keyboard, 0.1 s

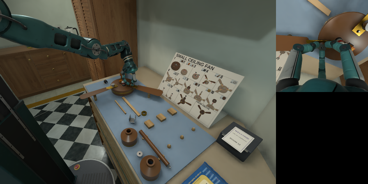R -60 476 778, 0 100 0, -57 0 83, 18, tips 0 -17 151, 16 9 151, -15 8 152. Base. Camera 566, -1 58 81, 100 2 0

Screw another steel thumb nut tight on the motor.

> q1 x14 thumb 0 -7 3 index 8 5 5 middle -9 5 5
